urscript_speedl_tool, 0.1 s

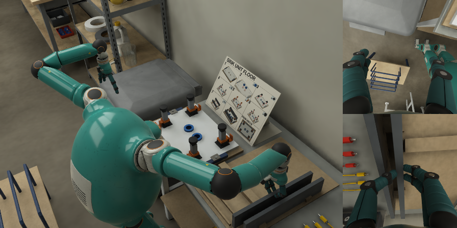R 301 1197 906, 0 100 2, -48 -2 88, 10, tips 0 -14 145, 12 13 146, -12 13 146. L -433 1082 1579, 0 100 0, 63 0 -77, 126, tips 0 75 145, 12 -74 147, -12 -74 147. Base. Camera 2158, -6 64 77, 100 9 0

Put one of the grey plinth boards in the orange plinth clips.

speedl(in_tool([-0.010, 0.051, -0.201, -0.01, -0.01, -0.17]), a=5) # right
rq_move(255) # right
set_thumb([0.000, 0.000, 0.000]) # right
set_index([0.000, 0.000, 0.000]) # right
set_middle([0.000, 0.000, 0.000]) # right
speedl(in_tool([0.000, 0.000, 0.000, 0.00, 0.00, 0.00]), a=5) # left
rq_move(0) # left
set_thumb([0.000, 0.000, 0.000]) # left
set_index([0.000, 0.000, 0.000]) # left
set_middle([0.000, 0.000, 0.000]) # left
set_base([0.000, 0.000, 0.00])
